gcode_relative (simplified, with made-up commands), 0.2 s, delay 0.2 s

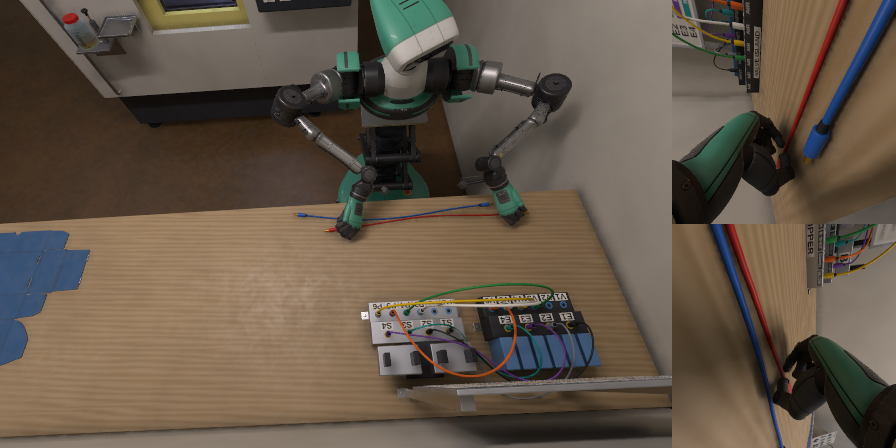R 600 -264 3, 10 -68 -73, 99 15 0, 2, tips 18 35 106, 18 59 108, 7 43 74, -10 40 66, -21 39 60. L 575 342 2, 3 68 -73, -100 4 0, 1, tips 18 -35 106, 18 -60 108, 6 -43 74, -10 -40 66, -21 -39 60. Base. Camera 1077 -245 1003, -45 -3 -89, 4 100 -5

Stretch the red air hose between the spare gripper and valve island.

T1 G91 G1 X0.0 Y0.0 Z0.0 A0.0 B0.0 C0.0 S0.0
T1 M100 (index) -0.3 -2.6 -0.1
T2 G91 G1 X-0.2 Y-0.7 Z-0.3 A0.0 B-0.1 C-0.5 S0.0
T2 M100 (index) -0.8 2.5 0.1
